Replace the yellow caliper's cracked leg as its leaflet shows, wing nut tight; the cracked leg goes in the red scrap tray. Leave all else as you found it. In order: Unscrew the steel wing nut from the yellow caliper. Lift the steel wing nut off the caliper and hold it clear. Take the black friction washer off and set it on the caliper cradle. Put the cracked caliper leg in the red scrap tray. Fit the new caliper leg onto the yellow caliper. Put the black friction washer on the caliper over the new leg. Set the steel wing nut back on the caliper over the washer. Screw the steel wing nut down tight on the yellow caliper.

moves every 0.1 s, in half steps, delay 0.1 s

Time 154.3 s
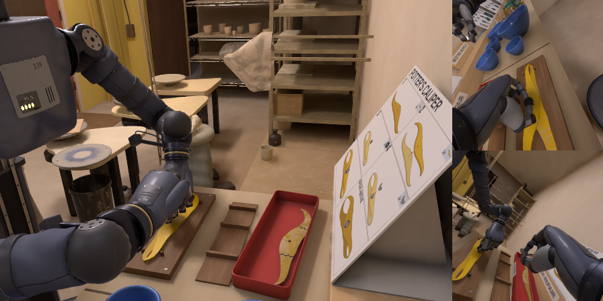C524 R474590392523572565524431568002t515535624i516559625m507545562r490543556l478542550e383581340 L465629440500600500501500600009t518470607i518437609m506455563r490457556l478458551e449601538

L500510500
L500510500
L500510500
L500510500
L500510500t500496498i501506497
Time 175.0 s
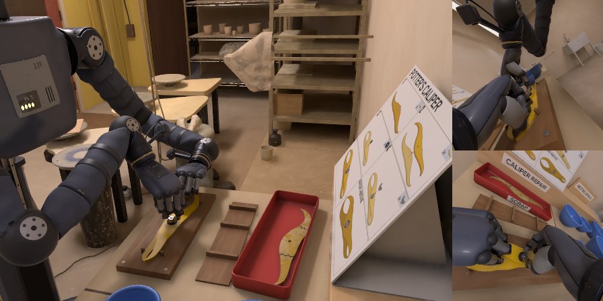C524 R465626440502600501580499440003t503534623i518559625m506544573r490540565l479539559e413597383 L465631456481572433520570569000t521456580i517450625m506457575r490460567l478461560e425605556

hold
hold
R500500500500500500500
Li500501499
hold
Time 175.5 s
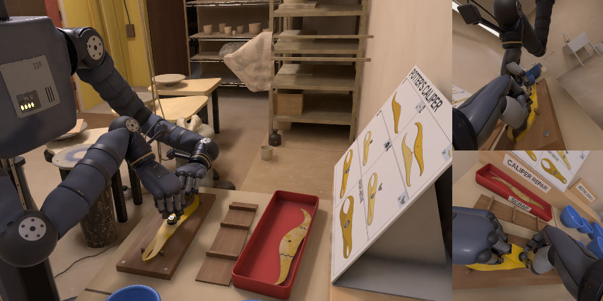C524 R465626440502600502581500442003t503533623i517559625m506544573r490540565l479539559e413597382 L465631456481572433520570569000t521456580i517450625m506457575r490460567l478461560e425605556

Li500500499
R500500500498498501500t511499502i499502500
R496500497497470504500t511498502i499504500m500500501
R496502496497438504500t510495501i498506500r500500501l500500501
R496502496498420501500t509493501i498507500m500500501e485464418
R498500496500414500500t507494501i498507501
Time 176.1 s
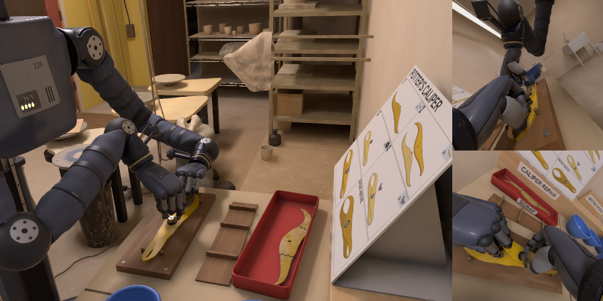C524 R464626440500600500593500463005t509532624i517561625m506544573r490540565l478539559e412595375 L465631456481572433520570569000t521456580i517449625m506457575r490460567l478461560e425605556

R499500498500412500500t505495500i498506500
R500496500502418499500t501498500i499502500e487450430
R500482500502448499500
R500466500t499496500i500504500 L499504503
R499450498503496496500t500488500i500512500 L500482509i500499500
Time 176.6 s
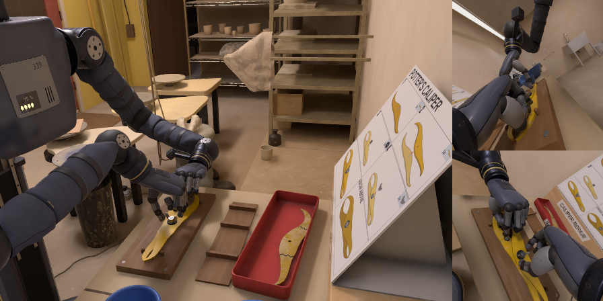C524 R464625440500600499595500532016t515525624i515568625m506544574r490540566l478539560e410583357 L465631456481572433520570569000t521456580i517450625m506457575r490460567l478461560e425605556

R496442497504496491500t500485500i500516500 L503456519
R488450495509492482500t500488500 L504436534498496501500i500498501
R479466490514490475500 L499430547496490500500i500498501
R478474487516490470500 L495434556494484501500i500499500
R478476488513488469500 L495440556494484501500i500501500
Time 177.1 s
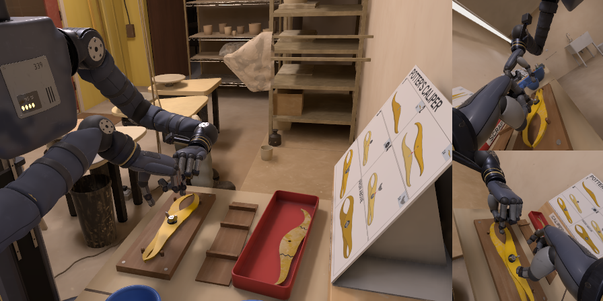C524 R462612439513599506592486538039t515510624i515584625m506544574r490540566l478539560e405580351 L466619463483571432517570569000t521456580i517451625m506457575r490460567l478461560e423600564

R479478490512488471500 L496448554494486501500e462460548
R482482491513490473500 L498456548495486503500
R485484492512492476500 L498462539496488502500
R487486493509492482500 L497468530498490501500
R493492495505494488500 L498482519498494501500
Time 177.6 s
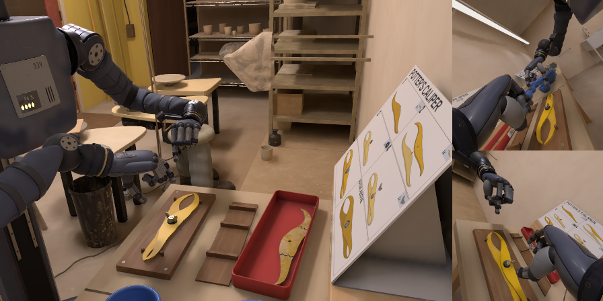C524 R458606437537591520580458543040t515509624i515584625m506544574r490540566l478539560e388582343 L465605477493568427507573568000t521456580i517452625m506457575r490460567l478461560e412590576

hold
hold
hold
hold
hold
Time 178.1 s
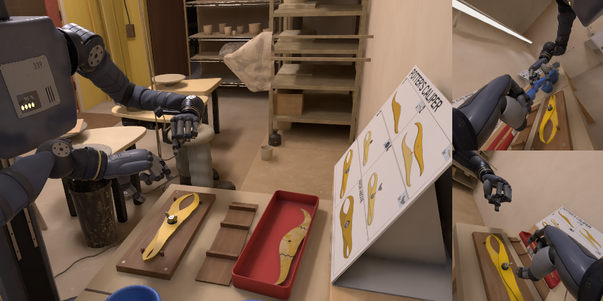C524 R457605436541588523577453544040t515509624i515584625m506544574r490540566l478539560e384582341 L465603479494567426505574567000t521456580i517452625m506457575r490460567l478461560e410589578

hold
hold
hold
hold
hold
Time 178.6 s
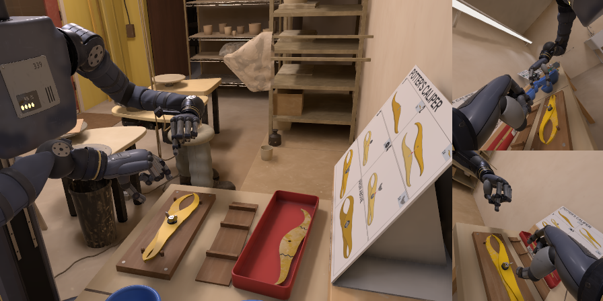C524 R457605436541588523577453544040t515509624i515584625m506544574r490540566l478539560e384582341 L465603479494567426505574567000t521456580i517452625m506457575r490460567l478461560e410589578

hold
hold
hold
hold
hold
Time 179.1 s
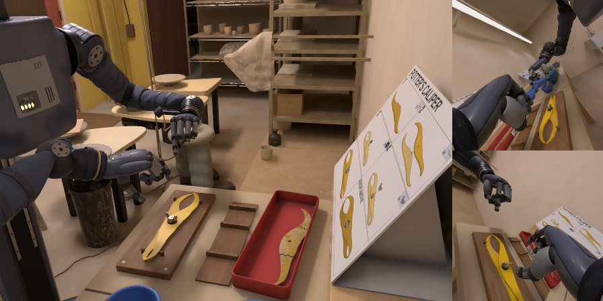C524 R457605436541588523577453544040t515509624i515584625m506544574r490540566l478539560e384582341 L465603479494567426505574567000t521456580i517452625m506457575r490460567l478461560e410589578

done
